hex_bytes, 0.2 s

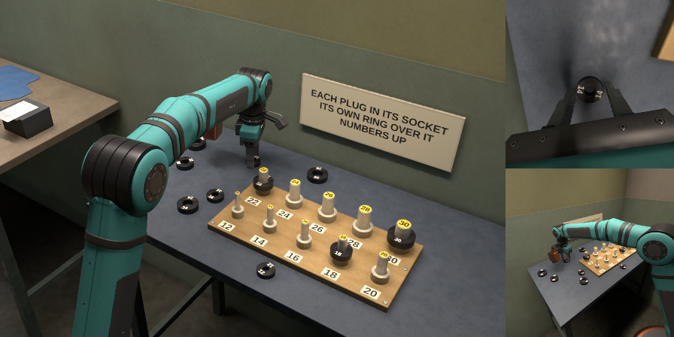R 2 831 1224, 0 100 0, -22 0 -98, 50. Camera 830, 0 58 82, 100 0 0

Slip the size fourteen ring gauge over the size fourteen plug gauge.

7FD8058097F9801800913
